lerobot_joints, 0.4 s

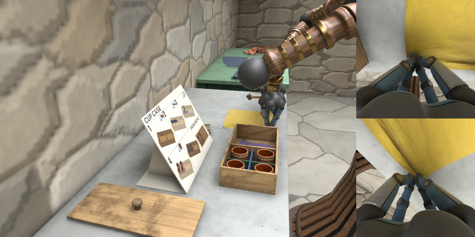R joints 74 77 -132 130 51 -69 144, 396 -308 24, 0 0 -100, 25 -97 0, 2, tips 0 -11 181, 9 2 183, -1 10 180, -9 -1 183. L joints 18 62 -113 114 54 -84 -113, 396 -83 24, 1 1 -100, 79 -61 0, 0, tips 0 7 180, 11 2 184, 3 -11 184, -10 -6 183. Torso joints 428. Base. Camera 394 1338 624, 30 -88 -38, -95 -31 -3
{"right_j1.pos": 74.3, "right_j2.pos": 77.1, "right_j3.pos": -132.1, "right_j4.pos": 130.4, "right_j5.pos": 50.6, "right_j6.pos": -69.3, "right_j7.pos": 144.4, "right_grip.pos": 1, "right_thumb_x.pos": 0.0, "right_thumb_y.pos": -10.8, "right_thumb_z.pos": 180.5, "right_index_x.pos": 9.0, "right_index_y.pos": 1.6, "right_index_z.pos": 183.3, "right_middle_x.pos": -0.6, "right_middle_y.pos": 10.3, "right_middle_z.pos": 180.1, "right_ring_x.pos": -9.4, "right_ring_y.pos": -1.2, "right_ring_z.pos": 182.7, "left_j1.pos": 17.5, "left_j2.pos": 61.6, "left_j3.pos": -112.7, "left_j4.pos": 114.1, "left_j5.pos": 54.3, "left_j6.pos": -83.7, "left_j7.pos": -113.0, "left_grip.pos": 0, "left_thumb_x.pos": 0.0, "left_thumb_y.pos": 7.0, "left_thumb_z.pos": 180.0, "left_index_x.pos": 10.8, "left_index_y.pos": 2.2, "left_index_z.pos": 183.9, "left_middle_x.pos": 2.6, "left_middle_y.pos": -11.0, "left_middle_z.pos": 184.1, "left_ring_x.pos": -9.6, "left_ring_y.pos": -5.6, "left_ring_z.pos": 183.1, "t1.pos": 428.1, "forward.pos": 0.0, "left.pos": 0.0, "turn_left.pos": 0.0}

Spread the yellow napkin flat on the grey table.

{"right_j1.pos": 74.4, "right_j2.pos": 77.1, "right_j3.pos": -132.1, "right_j4.pos": 130.5, "right_j5.pos": 50.7, "right_j6.pos": -69.3, "right_j7.pos": 144.3, "right_grip.pos": 0, "right_thumb_x.pos": 0.0, "right_thumb_y.pos": 18.3, "right_thumb_z.pos": 160.6, "right_index_x.pos": -36.5, "right_index_y.pos": -0.1, "right_index_z.pos": 150.3, "right_middle_x.pos": -0.2, "right_middle_y.pos": -28.2, "right_middle_z.pos": 150.1, "right_ring_x.pos": 33.6, "right_ring_y.pos": 0.4, "right_ring_z.pos": 149.1, "left_j1.pos": 17.5, "left_j2.pos": 61.6, "left_j3.pos": -112.6, "left_j4.pos": 114.1, "left_j5.pos": 54.5, "left_j6.pos": -83.8, "left_j7.pos": -113.0, "left_grip.pos": 0, "left_thumb_x.pos": 0.0, "left_thumb_y.pos": -21.1, "left_thumb_z.pos": 160.4, "left_index_x.pos": -38.6, "left_index_y.pos": -0.3, "left_index_z.pos": 149.9, "left_middle_x.pos": 0.3, "left_middle_y.pos": 37.9, "left_middle_z.pos": 150.0, "left_ring_x.pos": 35.2, "left_ring_y.pos": 0.4, "left_ring_z.pos": 149.7, "t1.pos": 427.6, "forward.pos": 0.1, "left.pos": -0.1, "turn_left.pos": 0.0}
